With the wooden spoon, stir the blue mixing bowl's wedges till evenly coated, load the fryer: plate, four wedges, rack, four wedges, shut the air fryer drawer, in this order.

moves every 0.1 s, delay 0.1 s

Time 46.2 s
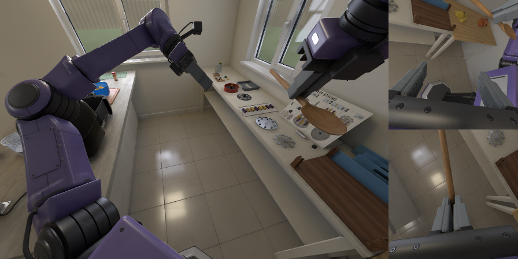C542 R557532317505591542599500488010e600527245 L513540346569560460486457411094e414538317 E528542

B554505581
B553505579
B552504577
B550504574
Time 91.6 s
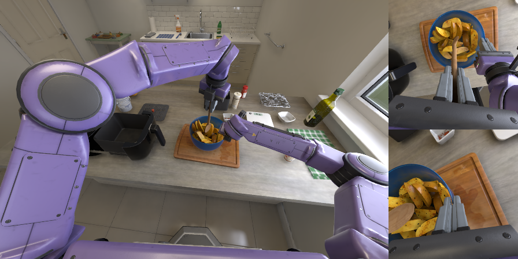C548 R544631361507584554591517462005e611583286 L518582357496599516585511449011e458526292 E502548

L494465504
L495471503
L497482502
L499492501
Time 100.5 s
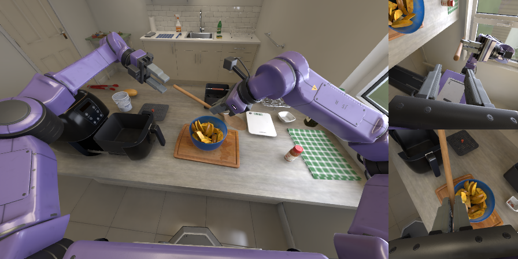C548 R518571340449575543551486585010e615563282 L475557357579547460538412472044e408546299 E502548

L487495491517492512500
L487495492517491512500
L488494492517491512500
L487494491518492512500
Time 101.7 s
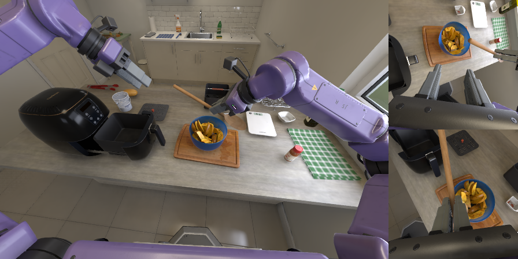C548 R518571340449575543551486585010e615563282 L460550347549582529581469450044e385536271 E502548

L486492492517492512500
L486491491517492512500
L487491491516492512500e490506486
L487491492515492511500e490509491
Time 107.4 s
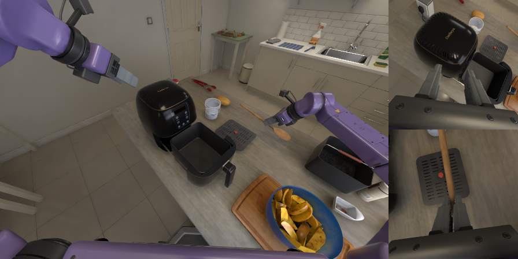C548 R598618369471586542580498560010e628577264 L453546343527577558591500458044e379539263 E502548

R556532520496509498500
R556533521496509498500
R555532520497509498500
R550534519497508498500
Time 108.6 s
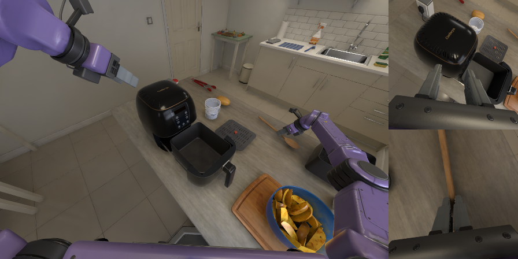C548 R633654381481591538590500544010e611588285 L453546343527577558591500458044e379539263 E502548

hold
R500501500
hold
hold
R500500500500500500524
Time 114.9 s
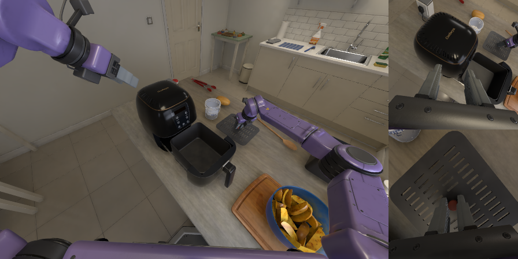C548 R567636384493595530598500520018e606579291 L453546343527577558591500458044e379539263 E502548

R500476500
hold
hold
hold
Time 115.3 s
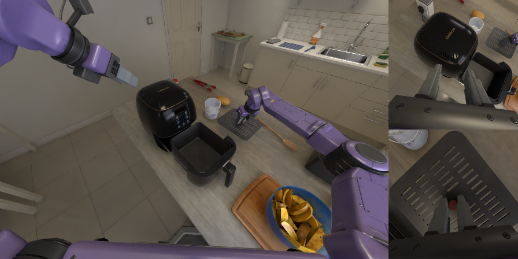C548 R567628384493595530598500521018e606576291 L453546343527577558591500458044e379539263 E502548

R496489495
R491478488
R485464481
R481456475
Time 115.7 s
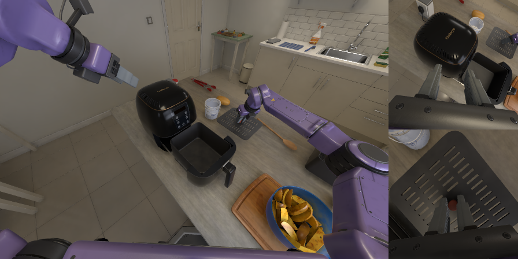C548 R565622381493595531598500520018e608573289 L453546343527577558591500458044e379539262 E502548

R478451472
R476451470
R474452469
R471454468
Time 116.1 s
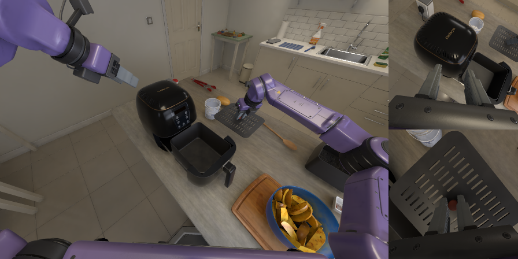C548 R556605371493595531598500520018e610565287 L453546343527577558591500458044e379539263 E502548

R469457466
R466460465e495484501
R462467463
R458474462
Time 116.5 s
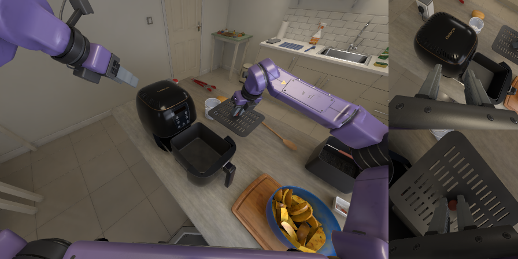C548 R546593360494595531598500520018e609559287 L453546343527577558591500458044e379539263 E502548

R455486462
R453496463
R452511465
R454522468
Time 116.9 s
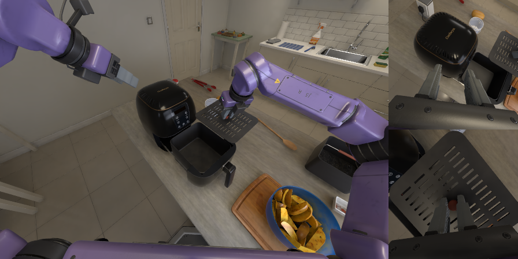C548 R530588347494595531598500520018e604556290 L453546343527577558591500458044e379539263 E502548

R457533473
R461537477
R469535483
R478527488500500501500
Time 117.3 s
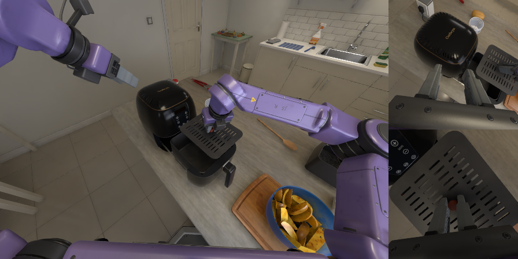C548 R515600338494595530598500520018e597561296 L453546343527577558591500458044e379539263 E502548

R488515493
R495506496
hold
hold
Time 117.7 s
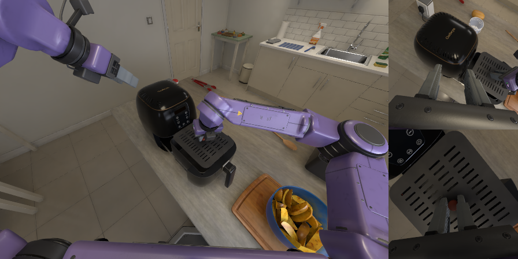C548 R511606336493595530598501520018e595563297 L453546343527577558591500458044e379539263 E502548

hold
R496507505
R492515508500499500500
R492521508
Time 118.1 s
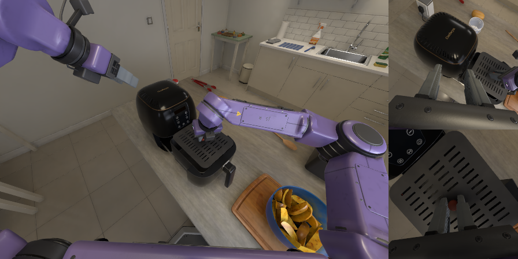C548 R509608337493595530598501521018e594564298 L453546343527577558591500458044e379539263 E502548

R495522505
R498523502
R500525500
R500530499e501520501
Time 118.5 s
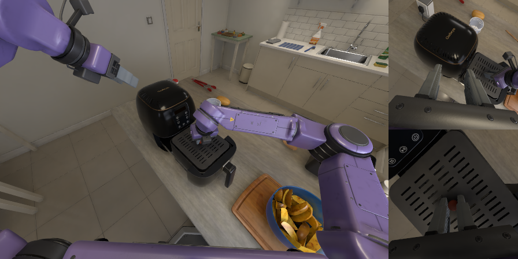C548 R508617339493595530598501521018e593568299 L453546343527577558591500458044e379539263 E502548

R500536500
R500540500
R500542500
R500541499
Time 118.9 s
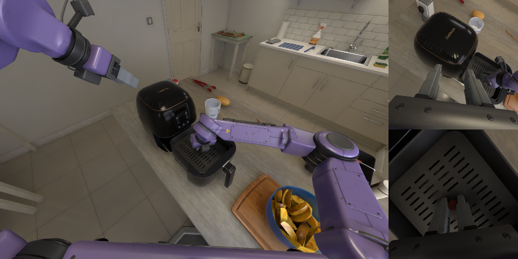C548 R508631339493595530598501521018e593577299 L453547343527577558591500458044e379539263 E502548

R500539499
R500531499
R500524499
R500517500
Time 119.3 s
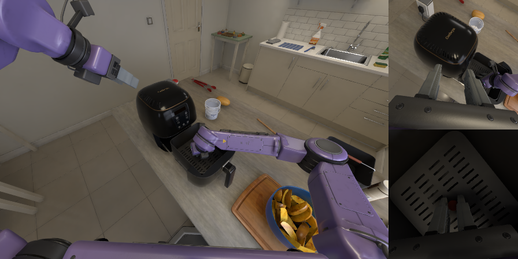C548 R508643339493595530598501521018e592583298 L453547343527577558591500458044e379539263 E502548

R500513499
R500508499
hold
hold
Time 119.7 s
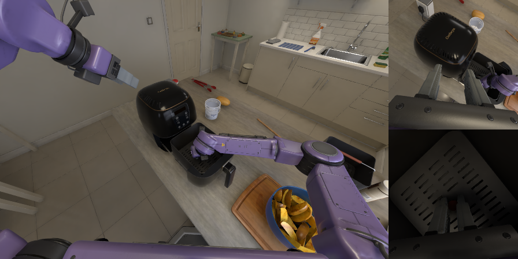C548 R508647338493595530598501521018e592585298 L453547343527577558591500458044e379539263 E502548

hold
hold
hold
R501499500
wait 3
R500499500500500500518
hold
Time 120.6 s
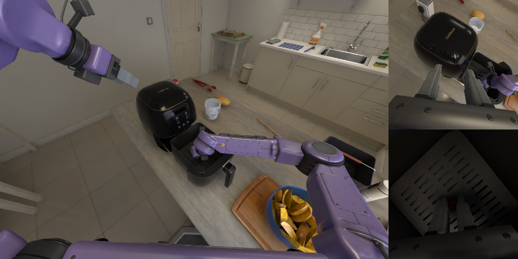C548 R508647339493595530598501521020e592585298 L453547343527577558591500458044e379539263 E502548

hold
hold
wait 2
R500493500
R500481500
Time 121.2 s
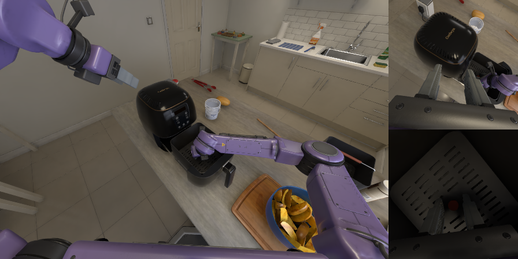C548 R508646339493595530598501521036e592584298 L453547343527577558591500458044e379539263 E502548

R500464500
R500450499
R500440500
R500436500e500471501
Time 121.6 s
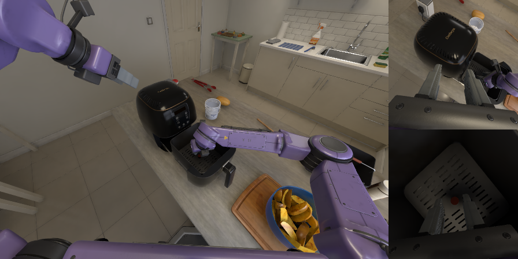C548 R508631339492595530598501521036e593576299 L453547343527577558591500458044e379539263 E502548

R503435500501500500514e501470499
R507436499502499501500
R517439499504499501500
R528443500507498502500
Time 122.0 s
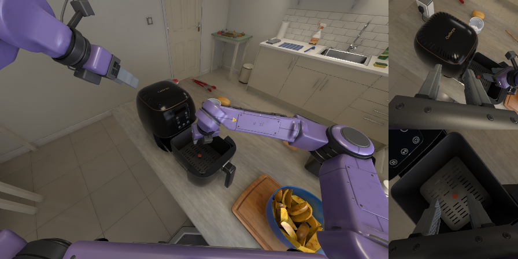C548 R511608338491594533598501522050e596565297 L453547343527577558591500458044e379539263 E502548

R539448500510497503500
R545452500512496503500
R547454500512496503500
R547454500513496503500
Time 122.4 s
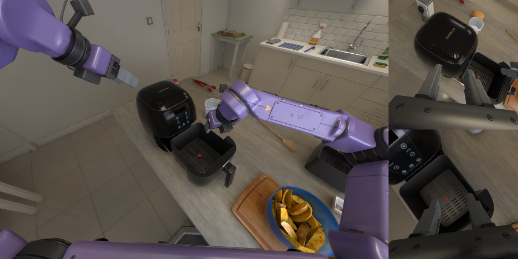C548 R525589339486588545596501526050e610560286 L453546343527577558591500458044e379539263 E502548

R546455500512496503500
R545456500512496503500
R541461500511497503500
R534468500509498502500
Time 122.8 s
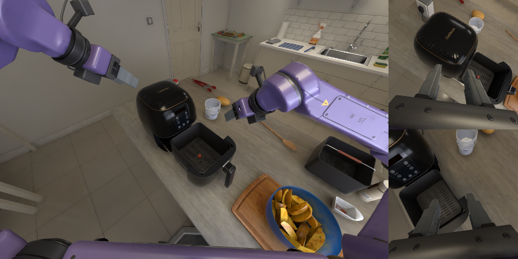C548 R543572338480579558595501532050e622560272 L453546343527577558591500458044e379539263 E502548

R522479500506498501500
R511489501
R503496501501500500500
hold
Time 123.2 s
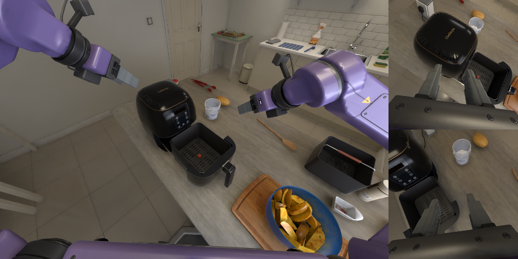C548 R547568338479577561594500533050e625560267 L453546343527577558591500458044e379539263 E502548

hold
hold
hold
B499500499
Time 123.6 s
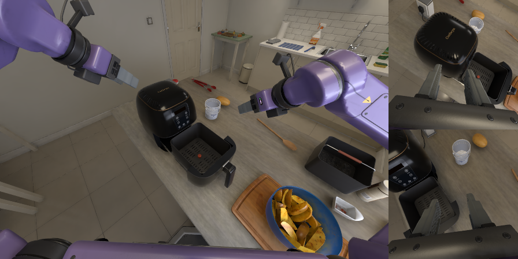C548 R547568338479577561595500532050e625560267 L453546343527577558591500458044e379539263 E502548

B495500494
B487500484
B478500474
R503498495 L503498495 B469501467
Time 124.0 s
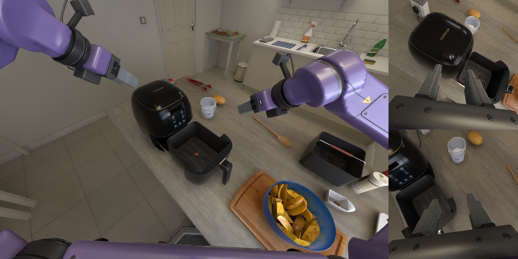C548 R547569338479577560595500532050e626560265 L453547343527577558591500458044e380539261 E502548

B461501460
L501498496 B453501451
B448501443
R499499498 B444502435
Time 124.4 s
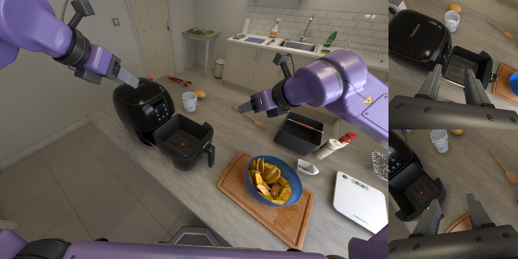C548 R547568338479577561595500532050e625560266 L453546343527577558591500458044e379539263 E502548

B442502429
L501500499 B441502426
B441503425
B443503425
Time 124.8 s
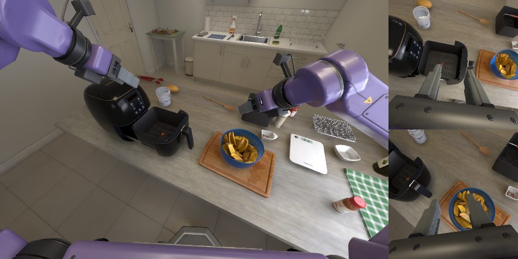C548 R547568338479577561595500532050e625560266 L453546343527577558591500458044e379539263 E502548

L498500500 B446502430
B451502437
B457501443
L498501502 B464501451
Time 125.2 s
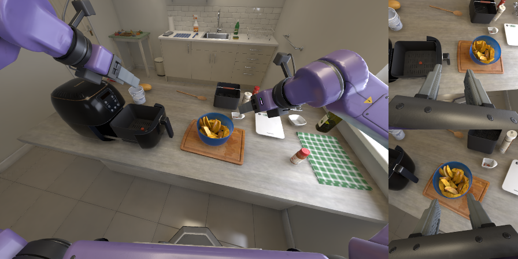C548 R547568338479576561595500532050e625560271 L454546344527577558591500458044e379539264 E502548

B472501462
R499501503 B481500473
R498501503 L498501503 B491500487
R497501504 L497501503 B498500490
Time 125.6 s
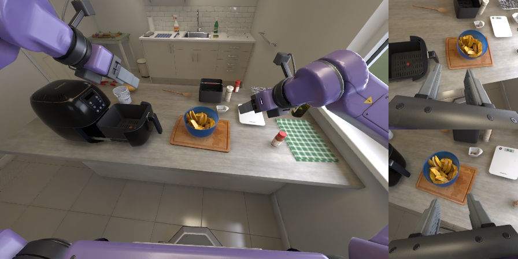C548 R547568338479576561595500532050e625560268 L453546343527577558591500458044e379539264 E502548

B501500479
R500501503 B501500460
R503500499 L504500500 B500500444
B500500436
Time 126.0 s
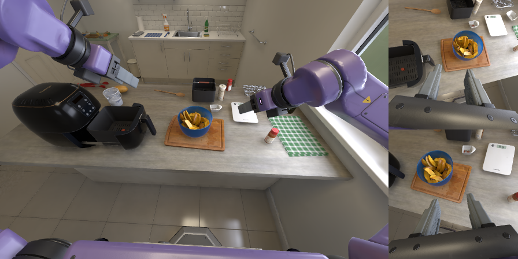C548 R547568338479577561595500532050e626560266 L453547343527577558591500458044e380539262 E502548

R504499497 B500500435
B500500441
B500500451
B500500467
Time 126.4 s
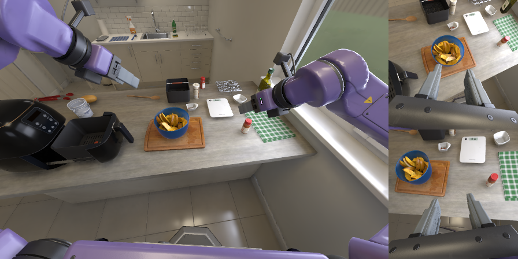C548 R547568338479577561595500532050e625560266 L453546343527577558591500458044e379539263 E502548

R498500500 B500500485
R498500500 L498499499
hold
hold
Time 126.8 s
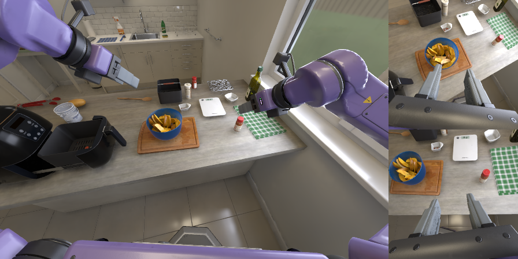C548 R547568338479577561595500532050e625560267 L453546343527577558591500458044e379539263 E502548

hold
hold
hold
L501500499
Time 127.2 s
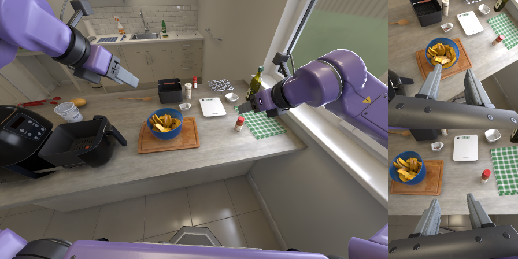C548 R547568338479577561595500532050e625560267 L453546343527577558591500458044e379539263 E502548

hold
hold
hold
L500500500
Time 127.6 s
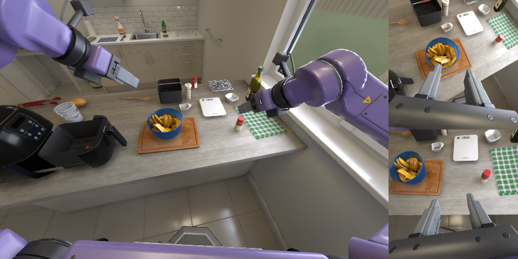C548 R547568338479577561595500532050e625560267 L453546343527577558591500458044e379539263 E502548

E502500
E517499
E545498
E578496
E603495
E611494
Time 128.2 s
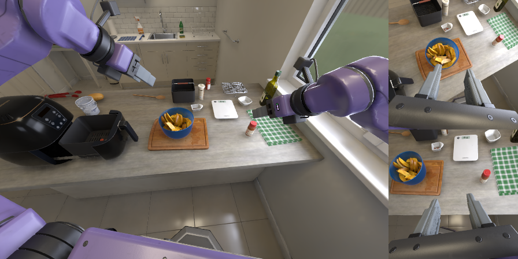C548 R568568326492577564599500512050e630560240 L477547350538577551580500440044e388539287 E514547

E599494
E568496
hold
hold
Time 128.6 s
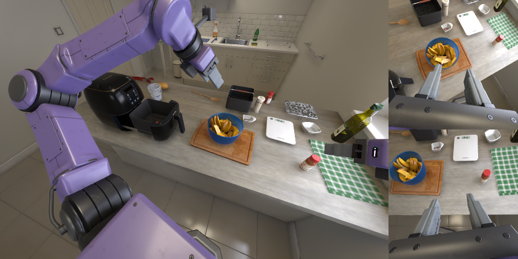C546 R599569293517577562596500473050e624561190 L524547350555577533551500414044e418540325 E537546

hold
hold
hold
hold
L498511507501495502492
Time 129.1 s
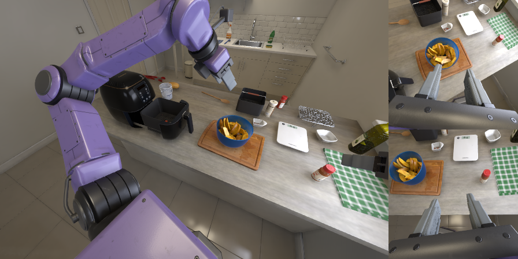C546 R601569290519577561596500471050e622561186 L528547349556577531549500413044e421540328 E538546

L497523514501490504500
L495536522502485505500
L494544527502482506500
L492548529503481507500
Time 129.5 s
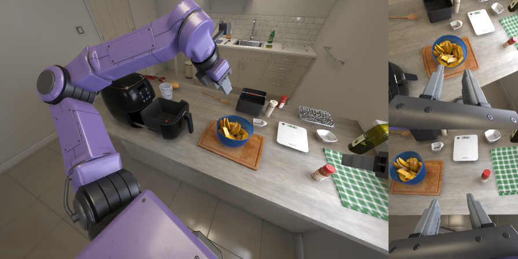C546 R601569290519577561596500471050e622561186 L526560357544579542564506423036e421540328 E538546

L492548529503480508500
L492548529503480508500
L492548528503480508500
L492548528503480507500
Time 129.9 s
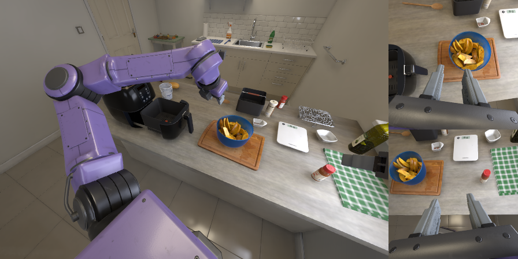C546 R601569290519577561596500471050e622561186 L524575366527581552578514439036e426540331 E538546

L491547528504480507500
L491547528503480507500
L492546526503480507500
L493539522503483506500
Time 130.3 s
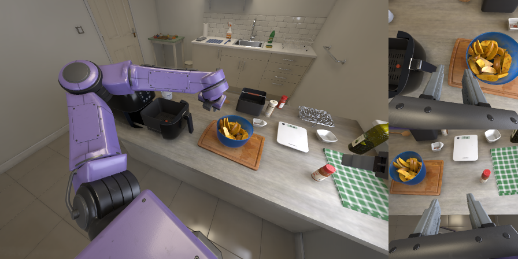C546 R601569290519577561596500470050e622561186 L521594377503580560590524463036e435539334 E538546

L494531517502487505500
L496518510501492503500
hold
hold
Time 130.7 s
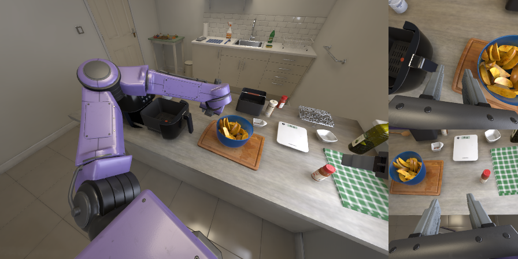C546 R601569290519577561596500471050e622561186 L519601381495579561592528472036e441539336 E538546

hold
hold
L508494498502500505500
L516487496503500511500
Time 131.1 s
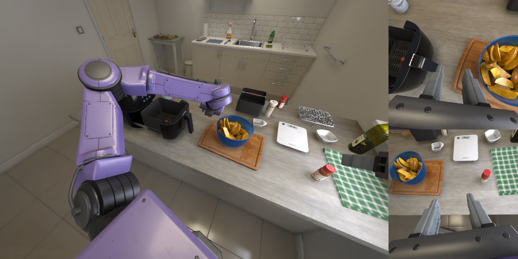C546 R601569290519577561596500471050e622561186 L520600381494579561592529472036e443538336 E538546

L521483494504500514500
L521484494503500513500
L514489495502500508500
hold
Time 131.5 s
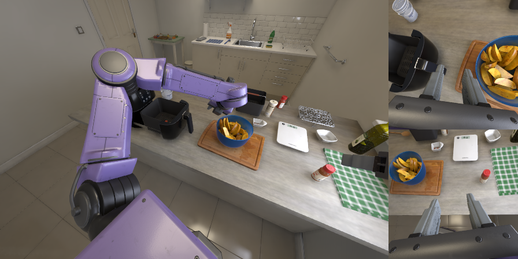C546 R601569290519577561596500470050e622561186 L526595379482574565586544474036e456532333 E538546

hold
hold
hold
L506506500501494497500
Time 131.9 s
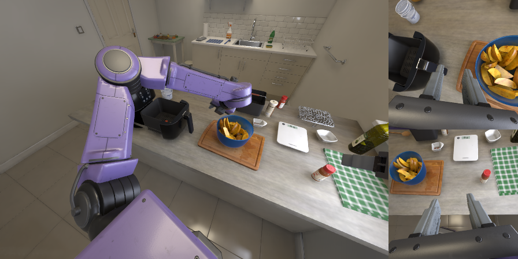C546 R601569290519577561596500471050e623561186 L527595379482574565586544474036e457531333 E538546

L512513500502488493500
L516519500502484490500
L516520501503483489500
L516520501503482489500
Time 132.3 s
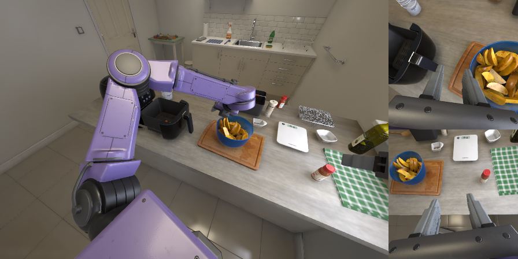C546 R601569290519577561596500470050e622561186 L531600379478575563593536490036e463535334 E538546

L516520500503482489500
L516521499503482489500
L517521499503482488500
L517520500503482488500
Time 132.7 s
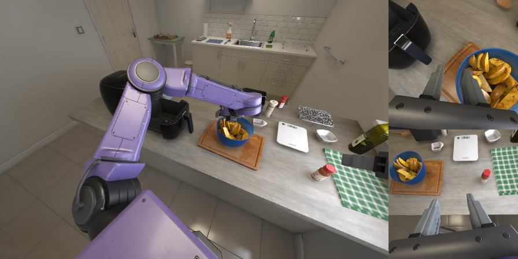C546 R601569290519577561596500470050e622561186 L538608379474576560597520516036e472540336 E538546

L516520501502482488500
L516520500502482489500
L516521500503482489500
L517521500503482489500
